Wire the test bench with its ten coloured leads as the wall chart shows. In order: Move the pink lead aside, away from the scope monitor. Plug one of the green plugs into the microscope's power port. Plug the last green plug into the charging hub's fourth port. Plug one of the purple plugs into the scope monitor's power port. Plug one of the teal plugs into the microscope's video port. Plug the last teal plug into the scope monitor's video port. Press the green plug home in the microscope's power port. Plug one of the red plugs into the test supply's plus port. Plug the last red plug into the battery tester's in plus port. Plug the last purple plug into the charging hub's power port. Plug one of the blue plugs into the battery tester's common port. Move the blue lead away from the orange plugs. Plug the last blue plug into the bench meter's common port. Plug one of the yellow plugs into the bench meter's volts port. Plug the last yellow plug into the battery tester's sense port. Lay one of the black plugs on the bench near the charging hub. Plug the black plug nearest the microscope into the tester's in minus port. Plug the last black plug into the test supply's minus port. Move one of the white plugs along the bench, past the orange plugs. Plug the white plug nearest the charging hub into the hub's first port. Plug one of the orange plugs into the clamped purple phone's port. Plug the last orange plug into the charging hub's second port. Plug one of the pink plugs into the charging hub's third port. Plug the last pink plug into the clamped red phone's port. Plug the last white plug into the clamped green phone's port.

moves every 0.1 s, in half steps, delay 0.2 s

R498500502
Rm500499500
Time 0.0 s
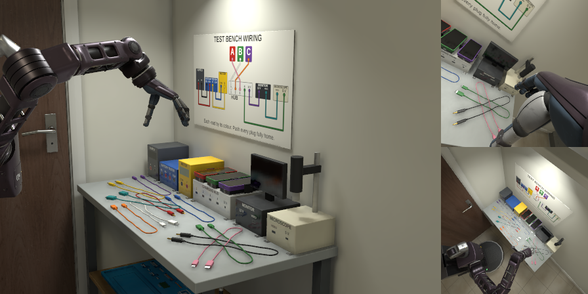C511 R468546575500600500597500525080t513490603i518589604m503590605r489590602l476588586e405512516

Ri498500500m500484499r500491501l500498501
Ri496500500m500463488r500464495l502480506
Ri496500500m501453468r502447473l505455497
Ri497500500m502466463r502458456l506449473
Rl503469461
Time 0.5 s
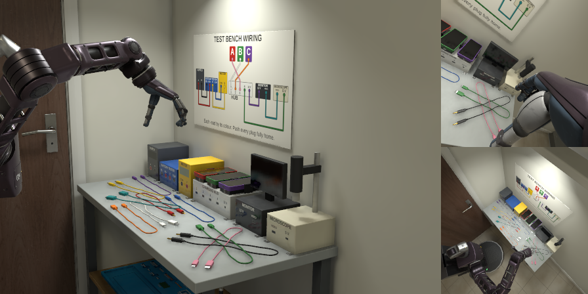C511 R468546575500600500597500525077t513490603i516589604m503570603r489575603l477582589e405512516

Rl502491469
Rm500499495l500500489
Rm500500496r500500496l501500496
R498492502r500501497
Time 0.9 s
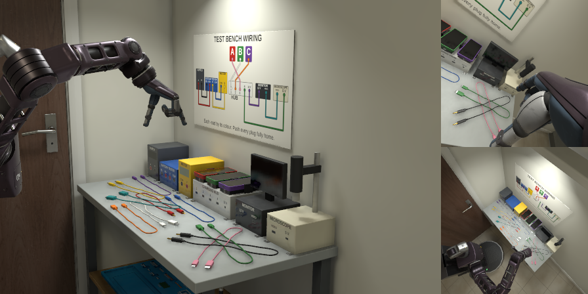C511 R468546575500600500597500525060t513489603i513589604m505537566r491533559l482533553e405512516

R498480502e500482498
R498464502r500500499e500464498
R496452503e500454498
R496444503e498454500
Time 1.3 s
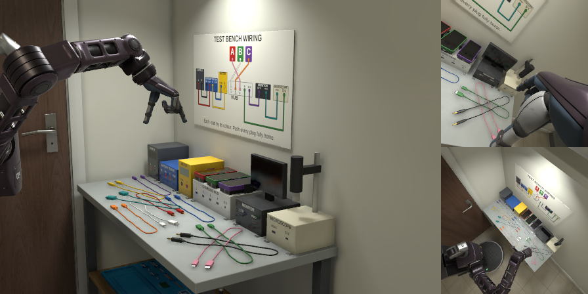C511 R468544575500600500597500525061t513489603i513589604m505537563r491534556l482533551e405511516

R498448502e498456500
R498454502e500458500
R498458502e500458498
R498464500e499460496
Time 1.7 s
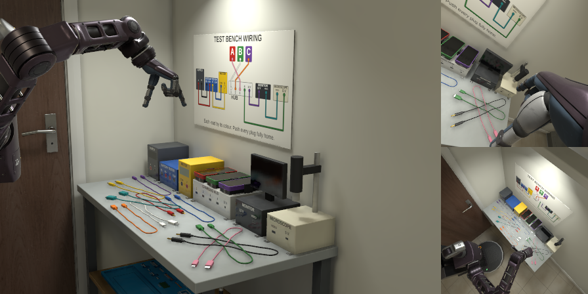C511 R468534575500600500597500525061t513489603i513589604m505537563r491534556l482532551e404501516

R498480500e501472496
R498494502
hold
hold
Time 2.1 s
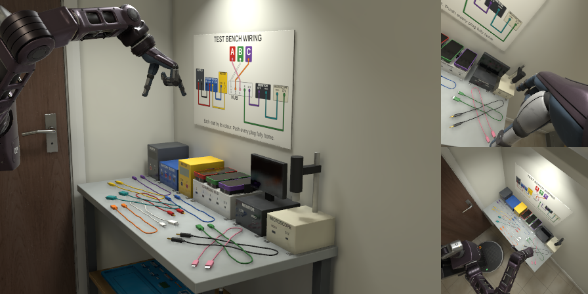C511 R467527575500600500597500525061t513489603i513589604m505537563r491534556l482532551e404494516

hold
hold
B499499502
B498497507
B495494514
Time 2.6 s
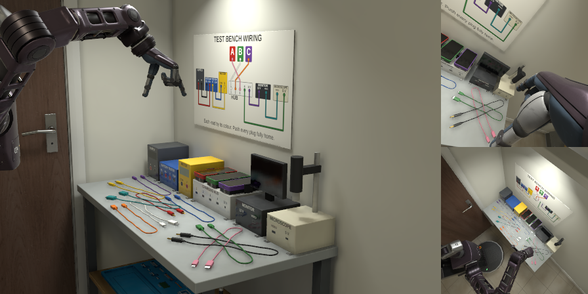C511 R468527575500600500597500525061t513489603i513589604m505537563r491534556l482532551e405493516

B493491522
B491488529
B489486535
B487483540
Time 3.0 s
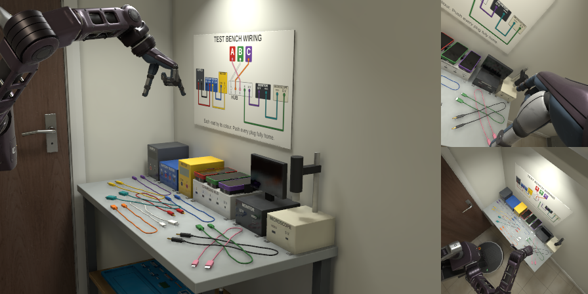C511 R467527578500600500596500529061t513489603i513589604m505537563r491534556l482532551e406493516

B485480547
B483478553
B482476558
B481473563
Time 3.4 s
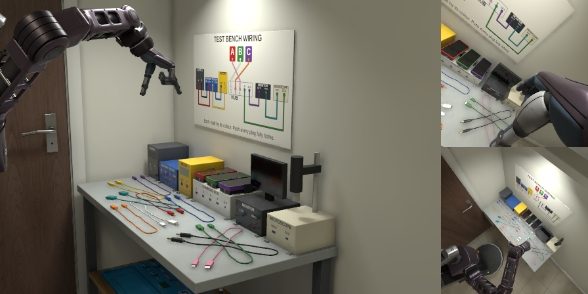C511 R463527587500600500591500542061t513489603i513589604m505537563r491534556l482532551e411493517

B479471568
B478470572
B478468574
B476466579
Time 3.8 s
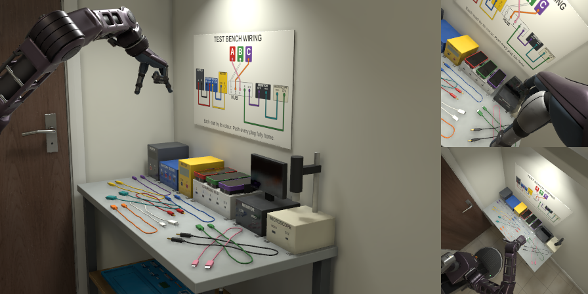C511 R458527597500600500583500556061t513489603i513589604m505537563r491534556l482532551e418493520

B475465581
B475465583
B475464584
B474463586
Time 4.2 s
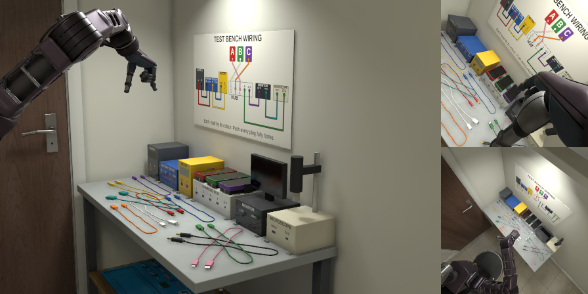C511 R445527611500600500565500576061t513489603i513589604m505537563r491534556l482532551e426493525

B474463587
B475463586
B475463586
B475464583
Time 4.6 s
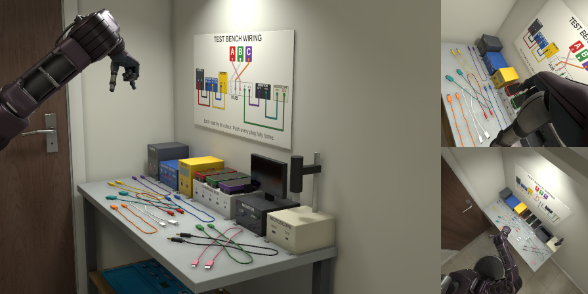C511 R430527621500600500544500590061t513489603i513589604m505537563r491534556l482532551e434493533

B475465581
B476466580
B477467578
B478469572
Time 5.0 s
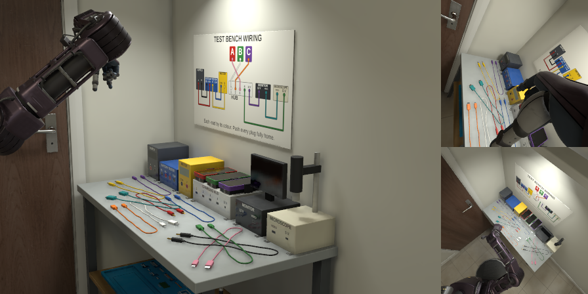C511 R413527626500600500520500598061t513489603i513589604m505537563r491534556l482532551e439493542

B479471569
B480473564
B482475559
B483477555
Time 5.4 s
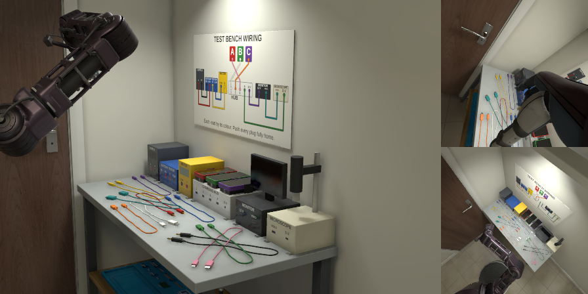C511 R399527628500600500499500600061t513489603i513589604m505537563r491534556l482532551e441493552

B485480550
B486482543
B488485537
B490487531
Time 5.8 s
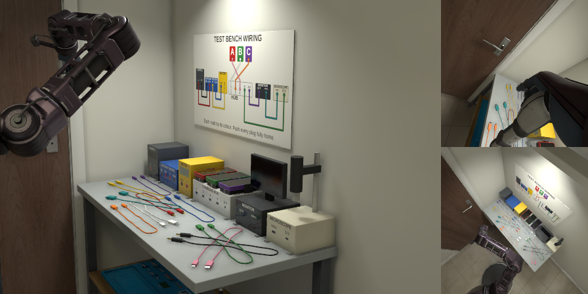C511 R387527627500600500483500599061t513489603i513589604m505537563r491534556l482532551e441493559

B493490524
B495493517
B497496510
hold
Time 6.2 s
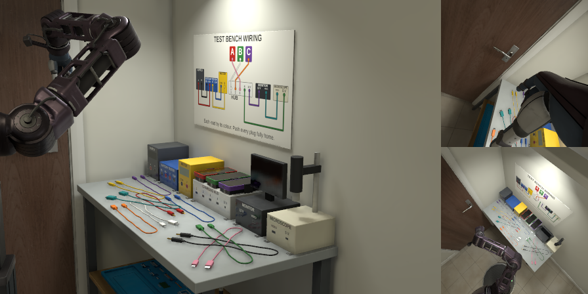C511 R381527626500600500475500597061t513489603i513589604m505537563r491534556l482532551e441493563

hold
hold
hold
R496502499498500502500
